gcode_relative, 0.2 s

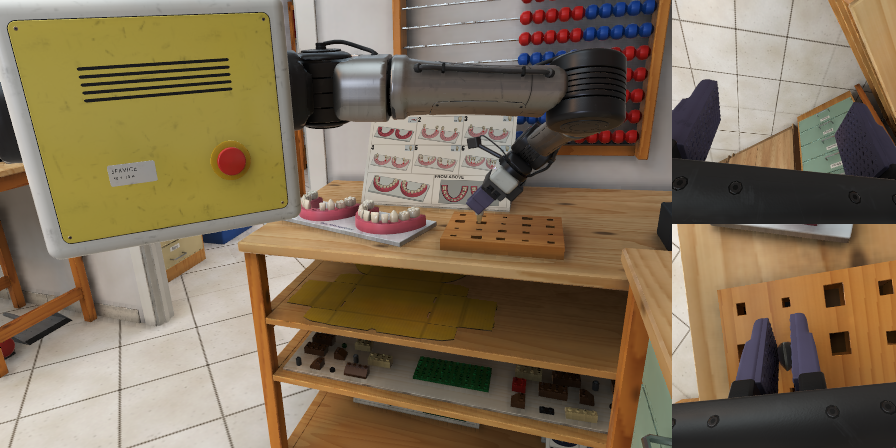R 191 -634 868, 45 49 -75, 74 -67 0, 14. L 448 15 1140, 0 0 -100, 0 -100 0, 94. Base. Camera -673 17 1196, 89 -32 -32, -36 -93 -6

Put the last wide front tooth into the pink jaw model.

T1 G91 G1 X11.7 Y9.5 Z33.3 A-0.1 B0.1 C6.8 S7.7
